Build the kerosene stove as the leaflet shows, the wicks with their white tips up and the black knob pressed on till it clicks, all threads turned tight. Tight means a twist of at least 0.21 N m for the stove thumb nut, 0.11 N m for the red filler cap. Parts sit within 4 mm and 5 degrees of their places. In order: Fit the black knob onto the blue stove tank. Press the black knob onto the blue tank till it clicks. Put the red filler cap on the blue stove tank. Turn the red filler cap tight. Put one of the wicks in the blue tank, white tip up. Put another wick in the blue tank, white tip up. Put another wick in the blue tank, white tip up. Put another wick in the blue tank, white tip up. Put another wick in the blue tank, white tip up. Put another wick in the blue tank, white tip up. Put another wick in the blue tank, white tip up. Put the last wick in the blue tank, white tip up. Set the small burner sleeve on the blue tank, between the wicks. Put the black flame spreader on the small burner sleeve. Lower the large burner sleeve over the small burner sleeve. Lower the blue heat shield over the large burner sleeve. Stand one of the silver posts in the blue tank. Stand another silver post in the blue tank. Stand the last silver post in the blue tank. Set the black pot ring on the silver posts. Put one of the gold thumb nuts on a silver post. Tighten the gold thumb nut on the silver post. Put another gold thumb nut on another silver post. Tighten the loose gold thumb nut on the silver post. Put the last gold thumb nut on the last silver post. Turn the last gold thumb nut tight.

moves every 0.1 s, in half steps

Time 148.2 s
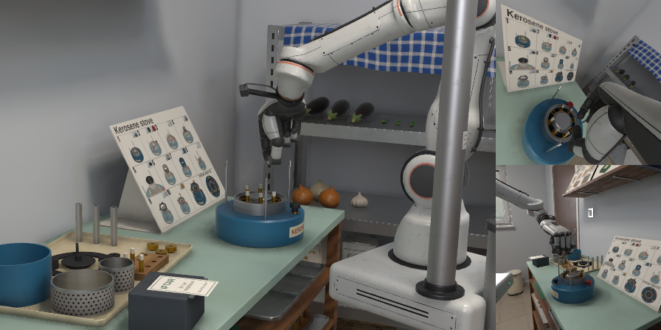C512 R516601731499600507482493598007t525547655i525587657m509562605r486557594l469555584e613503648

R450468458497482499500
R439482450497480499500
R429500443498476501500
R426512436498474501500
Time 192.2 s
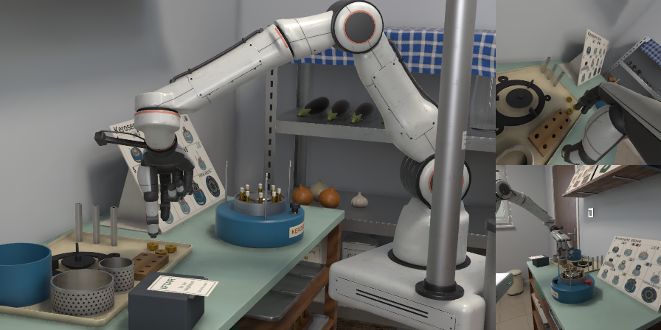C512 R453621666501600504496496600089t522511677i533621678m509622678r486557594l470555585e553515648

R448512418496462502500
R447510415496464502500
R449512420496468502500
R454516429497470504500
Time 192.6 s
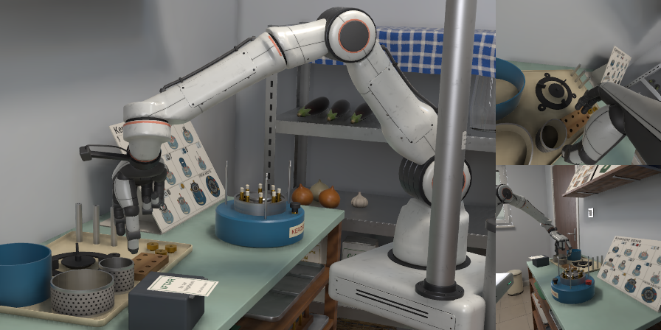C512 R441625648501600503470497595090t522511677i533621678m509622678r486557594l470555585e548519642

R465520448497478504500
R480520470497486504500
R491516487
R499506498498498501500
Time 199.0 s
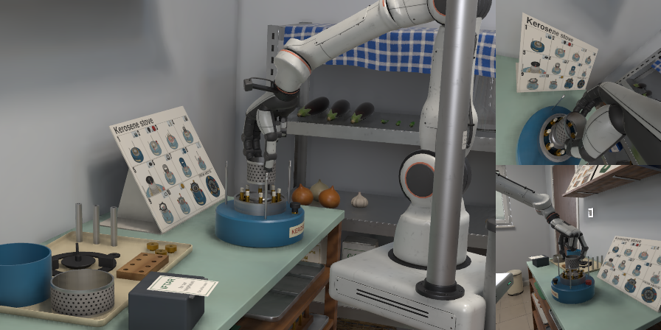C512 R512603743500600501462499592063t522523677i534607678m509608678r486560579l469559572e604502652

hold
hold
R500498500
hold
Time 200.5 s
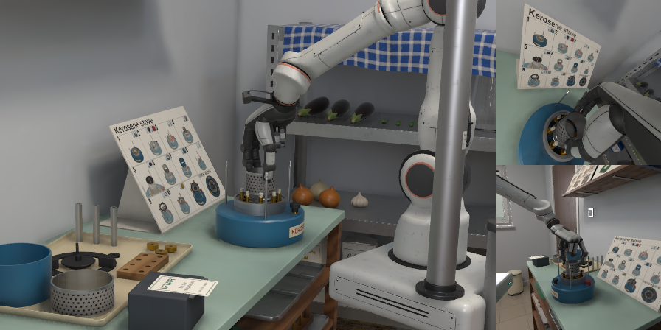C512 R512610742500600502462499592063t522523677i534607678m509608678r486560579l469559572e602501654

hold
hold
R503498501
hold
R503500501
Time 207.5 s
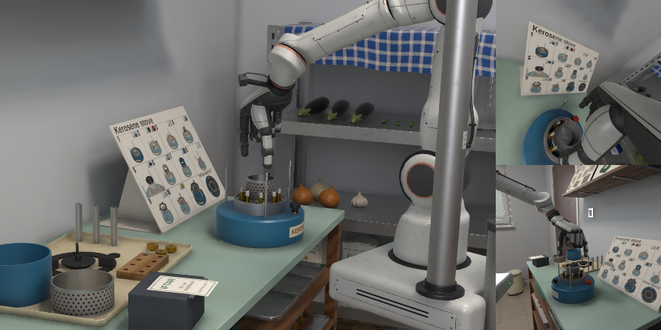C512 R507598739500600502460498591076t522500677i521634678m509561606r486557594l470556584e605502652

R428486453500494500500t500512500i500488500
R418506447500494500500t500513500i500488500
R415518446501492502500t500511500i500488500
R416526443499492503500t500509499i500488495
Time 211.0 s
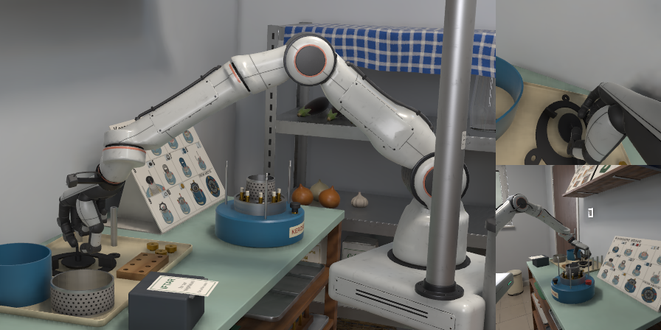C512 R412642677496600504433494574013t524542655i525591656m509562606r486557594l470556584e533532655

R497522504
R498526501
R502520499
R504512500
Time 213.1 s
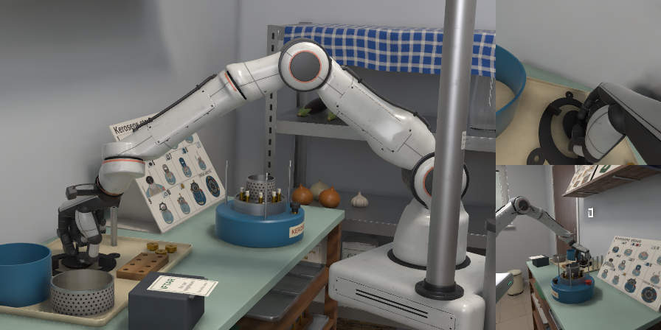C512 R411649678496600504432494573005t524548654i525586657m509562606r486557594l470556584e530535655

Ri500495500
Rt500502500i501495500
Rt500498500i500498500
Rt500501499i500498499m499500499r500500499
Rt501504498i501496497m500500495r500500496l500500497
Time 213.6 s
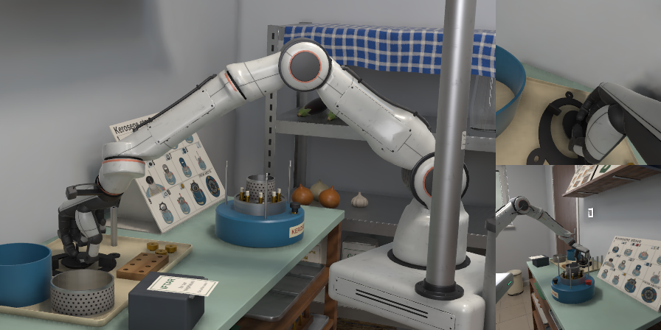C512 R411649678496600505432494573002t524549654i526581657m509562605r486557593l470556584e530535655

Rt501507497i501494496l501500496
Rm500500495r500500496l501501496
Rt501507498i501494498m500500495r500500496l501501496
Rr500500496
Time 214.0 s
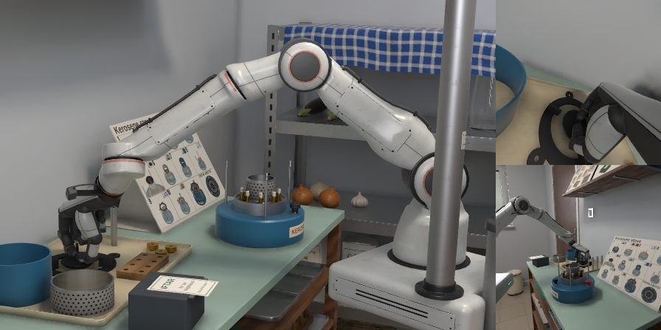C512 R411649678496600505432494573000t525550654i526580656m509562598r486557587l470557579e530535655

Rm500500496r500501496l501501497
R503494501i501493497m500500496r500501496l500501497
R503480501
R508464503m500500496r499501496l500501497
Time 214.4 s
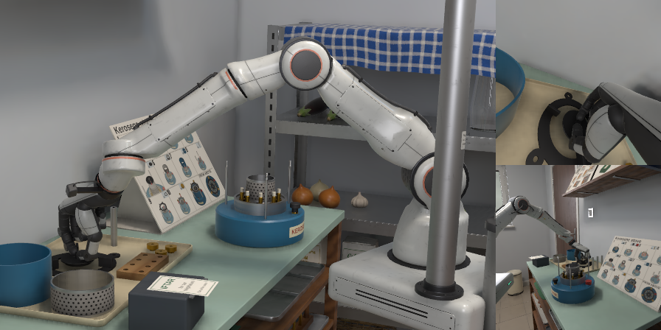C512 R411646678496600505432494573000t525550654i526580656m509562593r486558583l470558575e531534655

R528454515
R551454531500502500500m500501497r500501497l500501497
R571456545m500502498r500502498
R582460553
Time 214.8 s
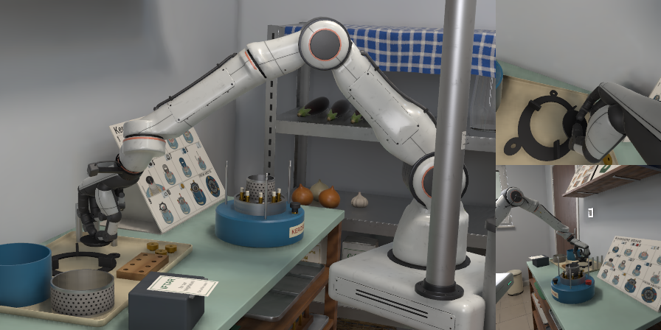C512 R423637685495600505433493574000t525550654i526580656m509564590r486560580l469559572e540524657

R589462558499502498500
R592462559499504498500
R593462557
R590462556501502497500
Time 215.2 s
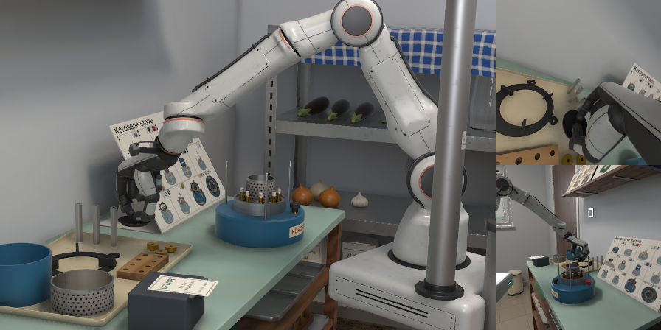C512 R442629698495600504434493575001t525550654i526580656m509564590r486560579l469559572e557513661

R589462558501504497500
R591462557
R588462557499502498500
R590462556499504498500
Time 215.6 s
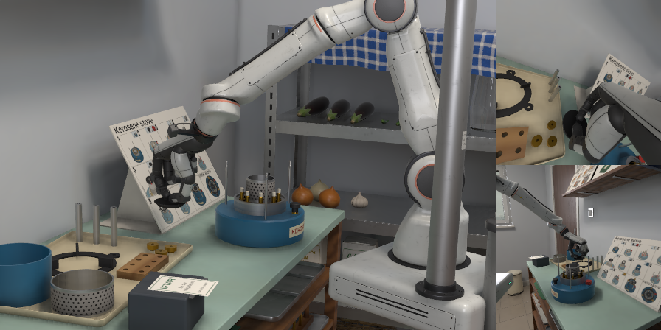C512 R461621711495600504435493576001t525550654i526580656m509564589r486560579l469559572e574506662

R591462557
R588464555501502497500
R589462558501504497500
R588462557
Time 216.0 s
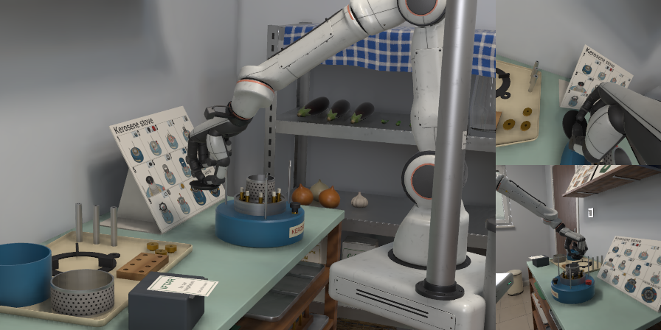C512 R481613723495600505437493577001t525550654i526580656m509564589r486560579l469559572e590502660

R590464556
R590464556499502498500
R588464555
R586468556501502497500
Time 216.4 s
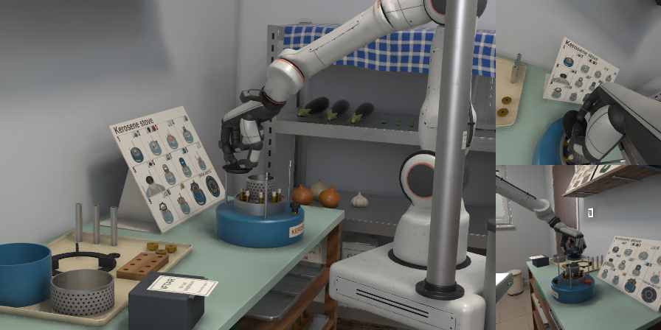C512 R500605735495600505438493578001t525550654i526580656m509564589r486560579l469559572e603501653

R579484550
R563502542501502497500
R538518526
R518526513
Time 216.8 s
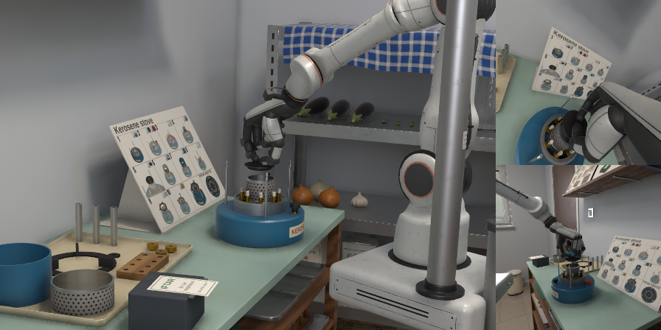C512 R512607743496600505439494579001t525550654i526580656m509564589r486560579l469559572e606502650

R506520504
hold
hold
R500496500500502500500
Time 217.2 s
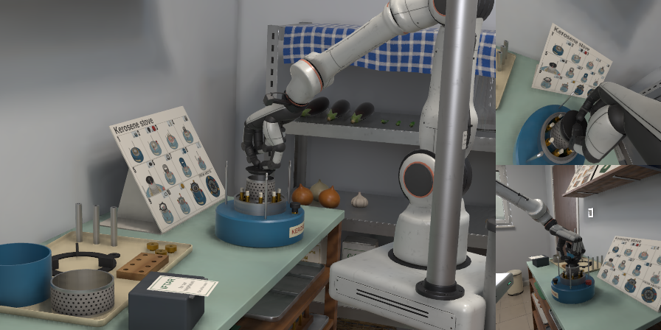C512 R512608743496600505439494579001t525550654i526580656m509564589r486560579l469559572e605502650

hold
hold
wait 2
R502500499
R502502499
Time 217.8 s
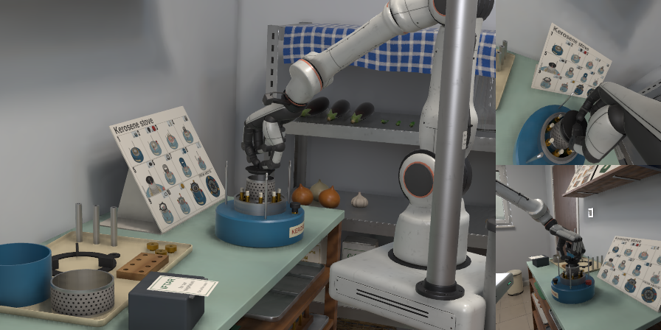C512 R512608743496600505439494579001t525550654i526580656m509564589r486560579l469559572e605502651

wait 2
R500498500
hold
R501500502
R503504501503500496500
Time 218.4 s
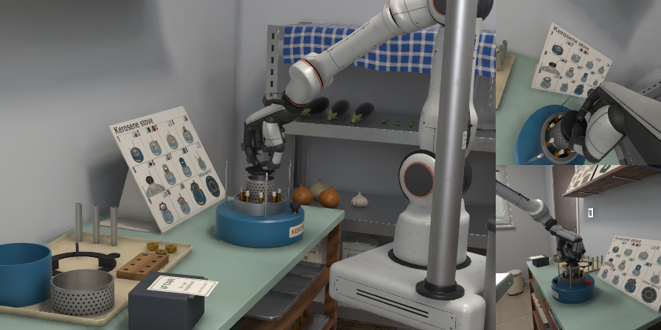C512 R512609743497600505439494579001t525550654i526580656m509564589r486560579l469559572e604502651

R504508503
R503510501501500497500
R502508499
R500506500
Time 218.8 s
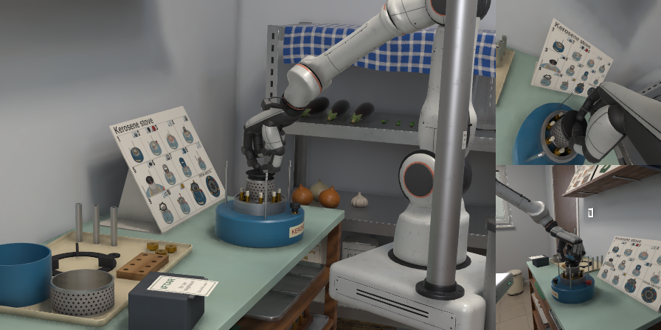C512 R512611743498600506439494579001t525550654i526580656m509564589r486560579l469559572e604502652

R500504500
R502504499
R502506499
R503508501
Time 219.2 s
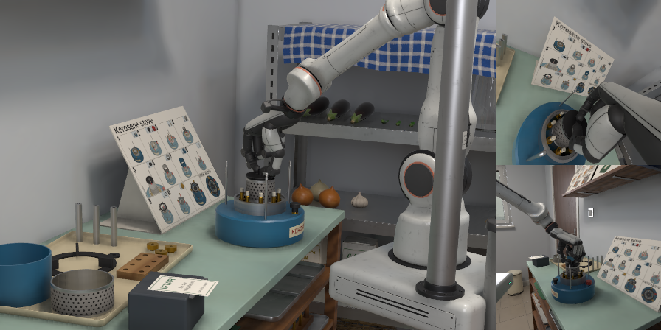C512 R512613743499600506439494579001t525550654i526580656m509564589r486560579l469559572e603502652

R501508502
R500504500
hold
R502500499
hold
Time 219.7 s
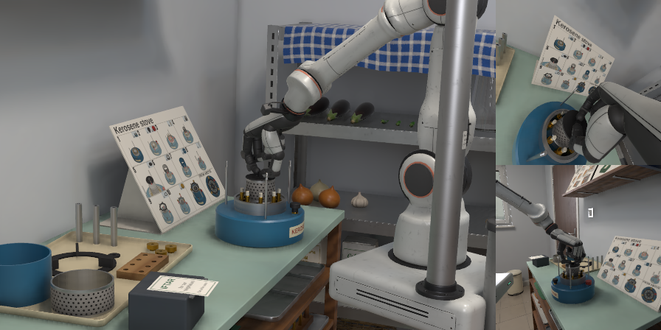C512 R512614744498600506439494579000t525550654i526580656m509564589r486560579l469559572e602501653

hold
R502498499t500505498i501496498r500501500
R502496499t500501500i500499500r500501500
Rt500499500i500501500r500499500
Rt500498500i500501500r500499500
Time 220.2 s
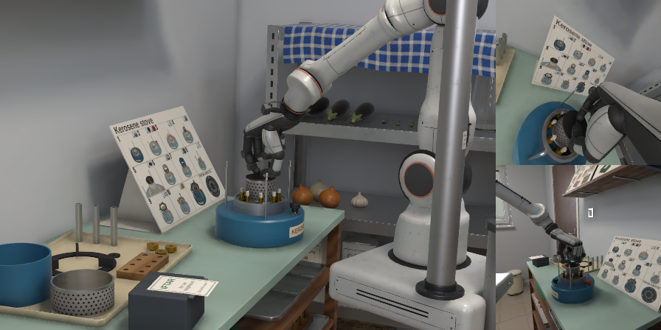C512 R512613743498600506439494579003t525549655i526582657m509564589r486560580l469559572e603502653

Rt500498499i500502499
Rt500498499i499502499
Rt500494500i499508500m500499504r500499503l500499502
Rt500495500i499507500m500498509r500498508l501497507
Rm500497511l500498505
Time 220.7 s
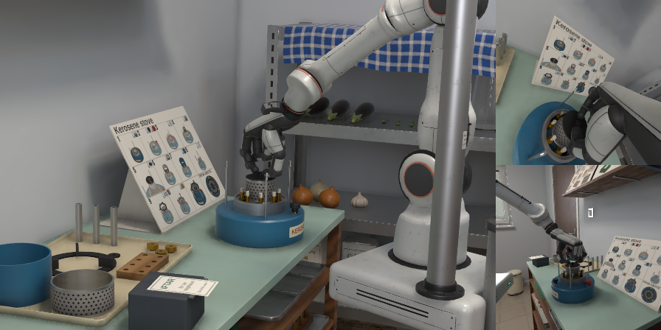C512 R512613743498600506439494579011t524543654i525590656m509562596r486558585l469557577e603502653

R501488502i500501500m500499510l501497505
R500472500r500500503l501499506
R502464499t500501501r500500503
R502466499m499500502r500500503l500501504
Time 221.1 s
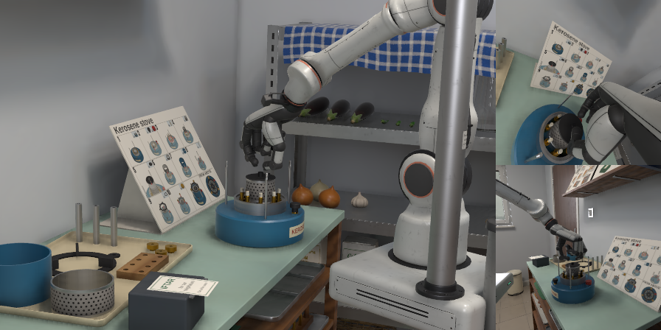C512 R512608744498600506439494579012t524543654i525590656m509562604r486557590l470555583e604502651

R502478499r499500503
Rr499500503
Rr500500503
Rm500501501
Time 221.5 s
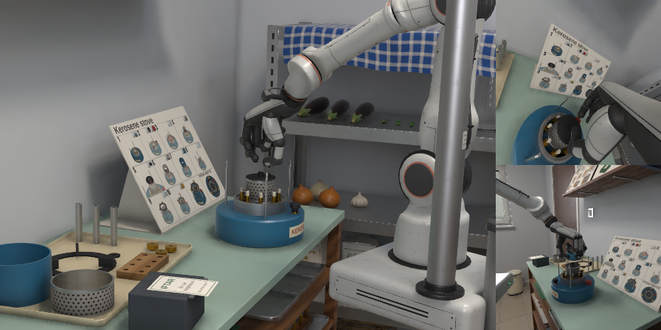C512 R512606743498600506439494579011t524543655i525590656m509561605r486557594l469556584e605502650

hold
Rt500498502i499502503m500500502
Rt500489512i498516515m499498516
Rt500473521i500535522m498518548
Rt500455519i505548515m498562566
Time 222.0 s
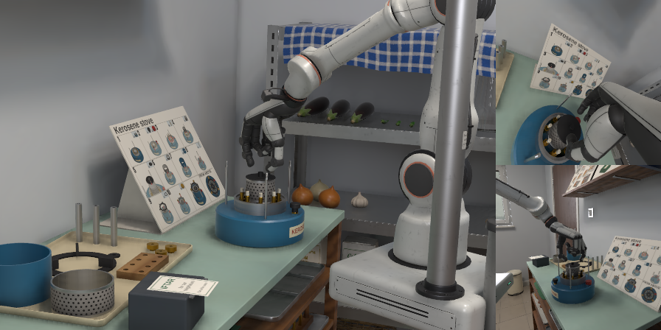C512 R512606743499600506439494579049t524524673i524619677m507568642r486557594l469556584e605502650

Rt500457508i509538504m499576550
Rt497471499m501560521
Rt497487497i505507499m503533503
Rt498494498m502516500
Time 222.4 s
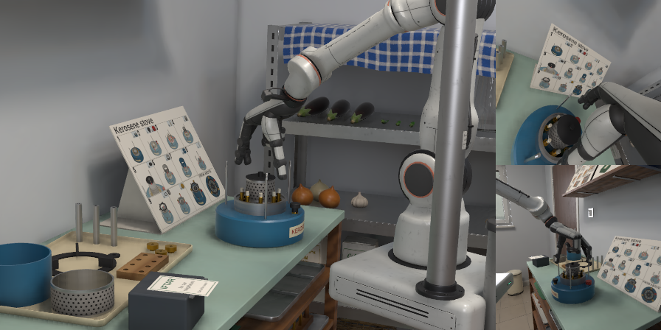C512 R512606743498600506439494579136t522486676i533649677m508645678r486557594l469556584e605502650

hold
hold
hold
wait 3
R498482496t500503501i500498500m500497500
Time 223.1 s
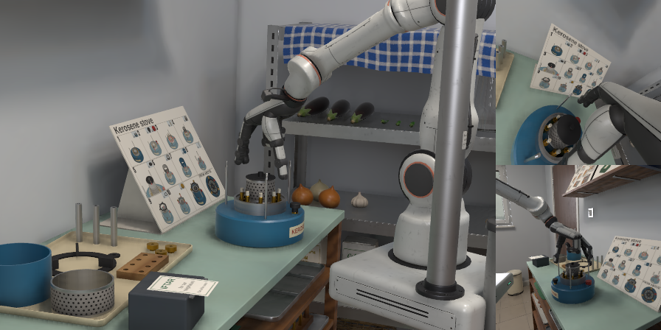C512 R512606743498600506439494579136t522484675i533648677m509649678r486557594l469556584e605502650

R495466489
R481458471
R466462450
R452476430i501506498
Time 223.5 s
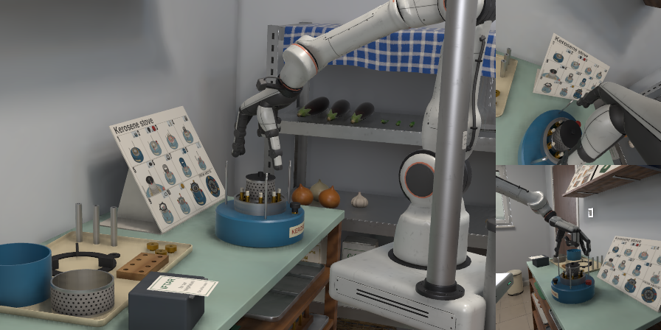C512 R508598737498600506439494579135t521487676i533640680m509647678r486557594l469556584e609502648

R447494419497502499500
R442508415
R440516416
R442520415497500499500
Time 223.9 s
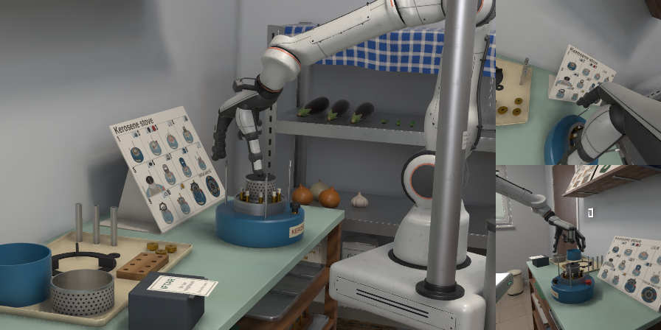C512 R495598719499600506440494580135t522487676i533640680m509647678r486557594l469556584e609502651

R442520415497502499500
R443520417
R442520415496500502500
R442520415
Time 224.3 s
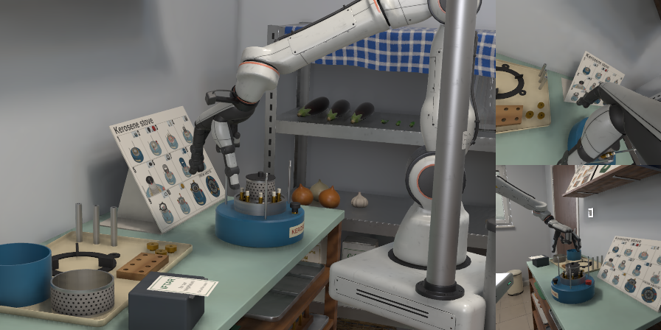C512 R482603700499600506442494581135t522487676i533640680m509647678r486557594l469556584e601501655

R442518415496502500500
R443520417
R444520418
R443518417496500502500
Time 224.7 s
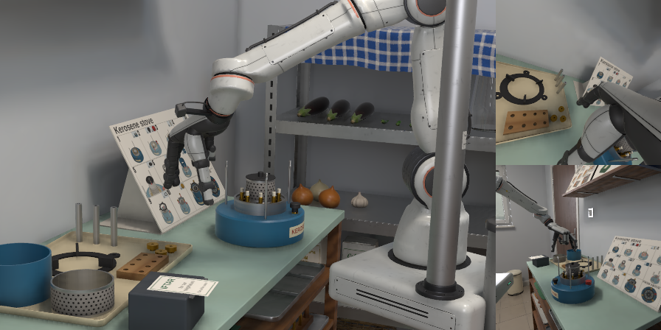C512 R469607681499600505443495582135t522487676i533640680m509647678r486557594l469556584e588502655

R443518417
R444518418496500500500
R444518418497502499500
R443518417
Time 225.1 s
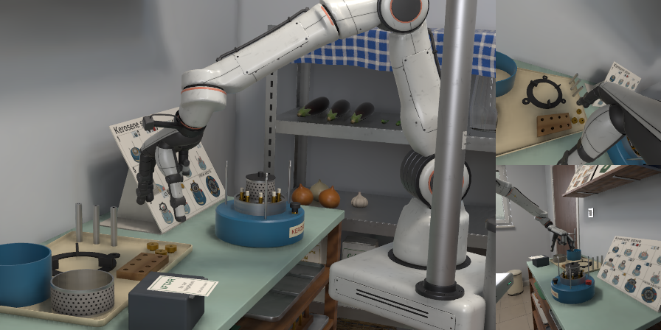C512 R456612662500600504444496583135t522487676i533640680m509647678r486557594l469556584e572506651

R444518418496500502500
R445516416
R445516416496500502500
R444518418
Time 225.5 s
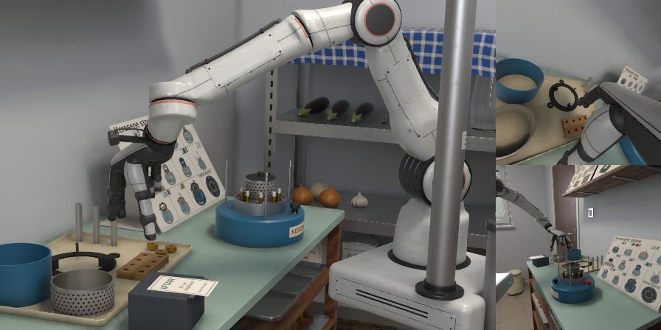C512 R443616643500600503445497583135t522487676i533640680m509647678r486557594l469556584e558512644

R441518418498500501500
R444520418498502501500
R447524421
R455532431
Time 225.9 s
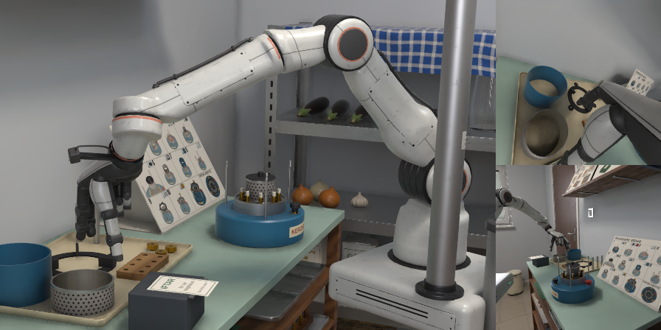C512 R430621625500600503446498584135t522487676i533640680m509647678r486557594l469556584e544524634

R466536450
R479534470
R490528489
R499514498
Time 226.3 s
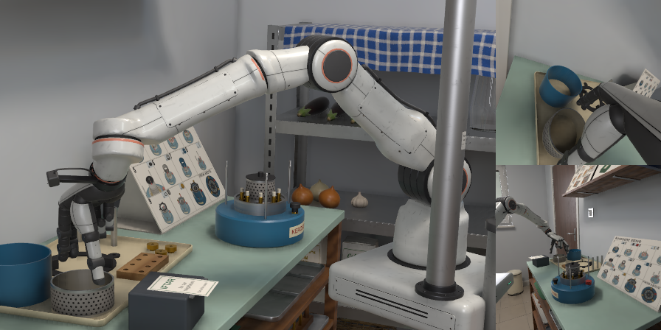C512 R425629617500600503446498584135t522487676i533640680m509647678r486557594l469556584e538532629

hold
hold
R501498502498500501500
R501498502
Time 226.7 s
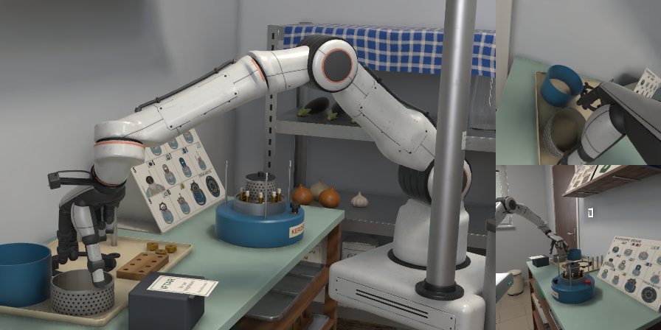C512 R425629617499600502446498584135t522487676i533640680m509647678r486557594l469556584e538532629

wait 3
R503498501
hold
hold
R504514503
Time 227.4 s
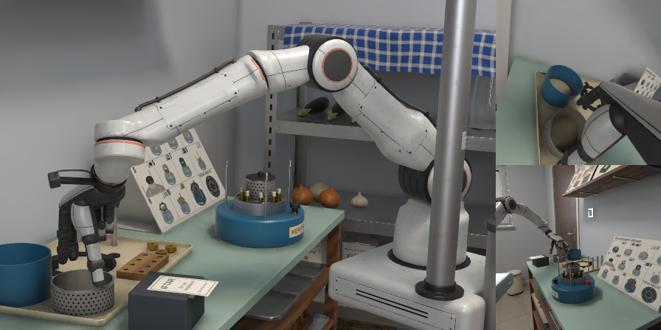C512 R425629617499600502446498584135t522487676i533640680m509647678r486557594l469556584e538532630

R502530504
R501536502
R501528502
R503514501
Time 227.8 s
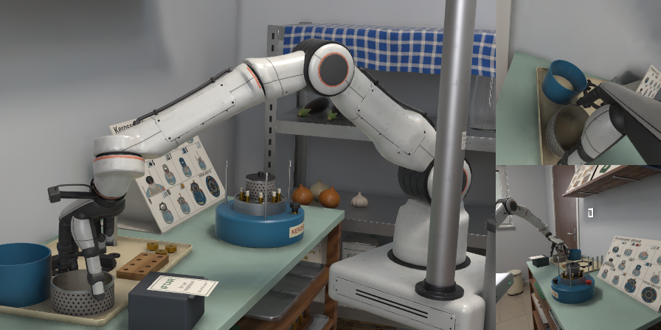C512 R425636617499600502446498584135t522487676i533640680m509647678r486557594l469556584e536534629

hold
hold
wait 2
R502500499t500508501i500501499m500495500
R502502499500502500500t500514501i500495499m500489500
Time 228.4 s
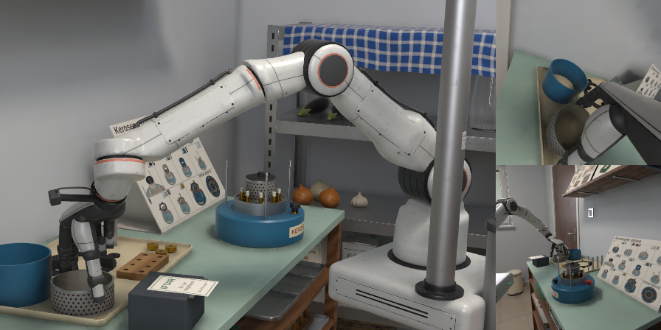C512 R425637617499600502446498584132t522489676i533639680m509645678r486557594l469556584e536534629

Rt500513500m500488500
Rt500510500i501497498m500488500
Rt499499500i501506499m501500500
Rt500506501i500501501m500498500r500500498l501500499
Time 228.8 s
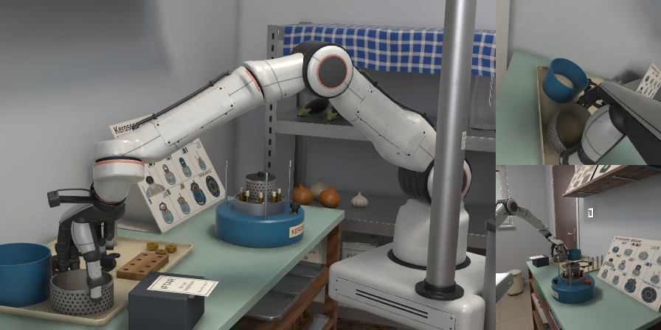C512 R425637617499600502447498584115t522500677i534637678m509635678r486557594l469556584e536534629

Rt500515501i499497501m500495500r500500496l501501496
Rt501521501i499492501m500491500r500500496
Rt500518501i500494501m500490500r500500496l501501496
Rt500519501i500492501m500487500r500500496l501501497
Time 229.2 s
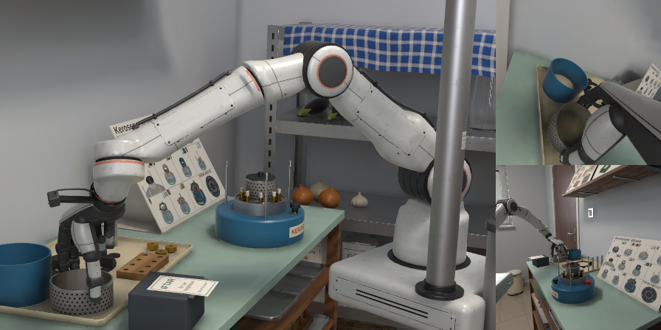C512 R425637617499600502447498584112t522503677i533636679m509636678r486557589l470557580e536534629

Rr500500496l500501497
Rr500501496l500501497
Rr499501496l500501497
hold
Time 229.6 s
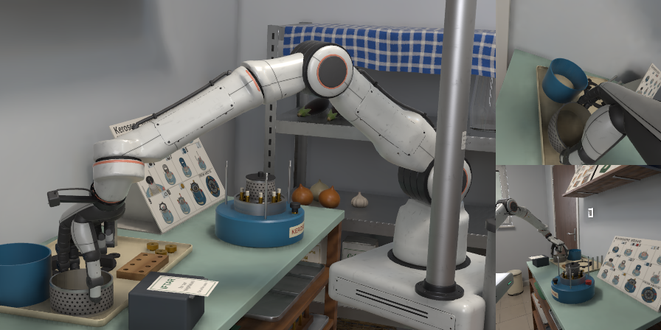C512 R425637617499600502447498584111t522503677i534635679m509635678r486558584l470558576e536534629

R503494501r499501496l500501497
R504482503
R505466506
R519456524r500502498l500500499
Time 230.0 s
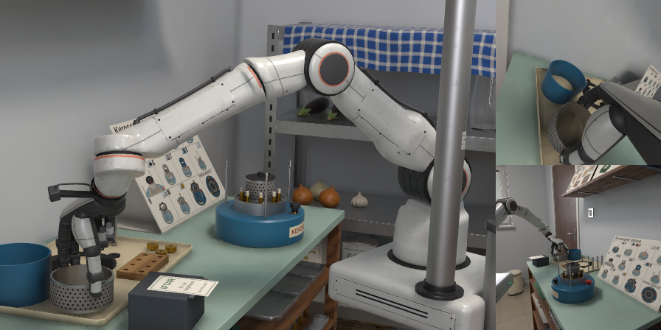C512 R425634618499600502446498584111t522503677i534635679m509635678r486559581l469559573e537533629

R534454546
R548456565
R555460575
R559462582500500500500
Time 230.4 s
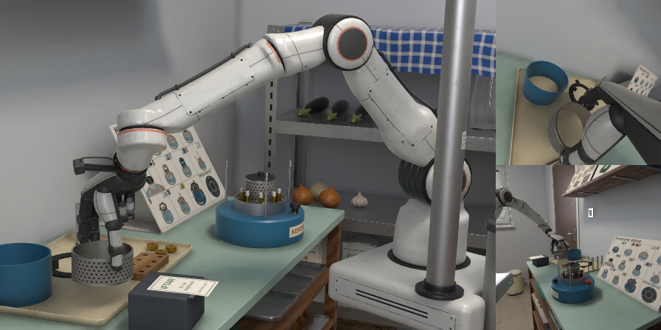C512 R434625631499600501446498584111t522503677i534635679m509635678r486560579l469559572e548521637

R558464581
R561466582
R562464583
R561464582
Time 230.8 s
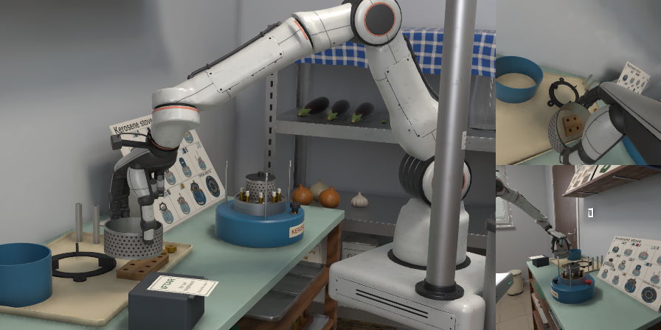C512 R447617649498600501446499584111t522503677i534635679m509635678r486560579l469559572e562510646

R557464579
R558464581
R562464583
R560464580
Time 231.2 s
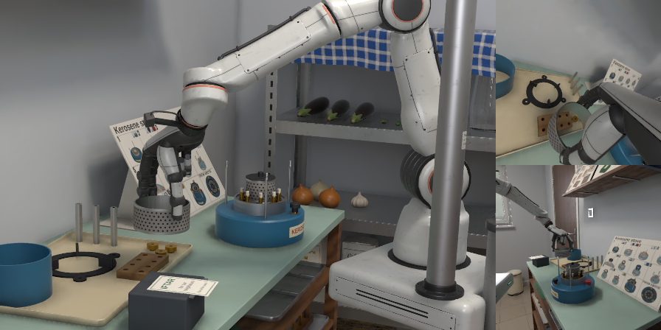C512 R460610667499600501446499584111t522503677i534635679m509635678r486560579l469559572e578504653

R558464581
R559464582
R562464583
R560464580
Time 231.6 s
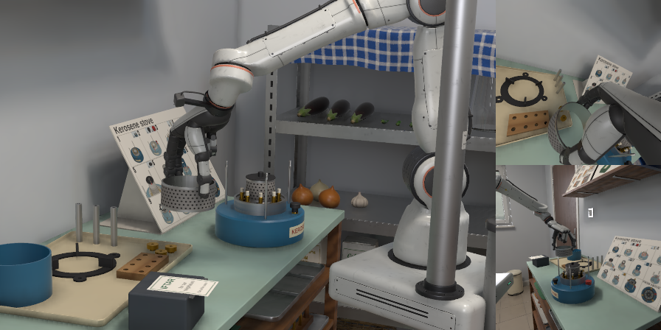C512 R473603685499600501446499584111t522503677i534635679m509635678r486560579l469559572e593502656

R559464582
R559464582
R559464582
R560466580
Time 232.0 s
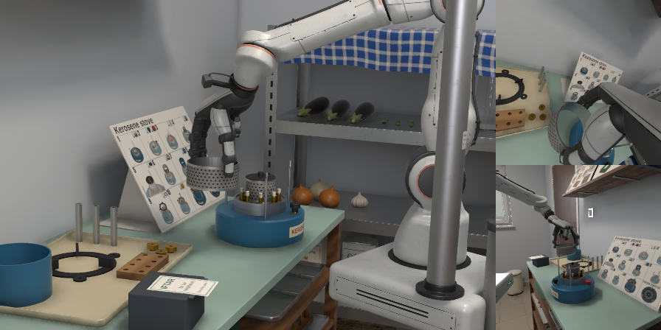C512 R485595703499600501446499584111t522503677i534635679m509635678r486560579l469559572e605502654

R559466582503500501500
R559472582
R562476583
R562486583
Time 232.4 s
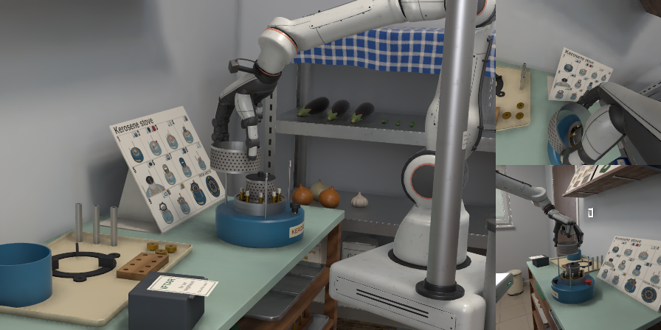C512 R498589721499600501446498584111t522503677i534635679m509635678r486560579l469559572e612502649

R560498584
R554520576
R546538566
R534556546
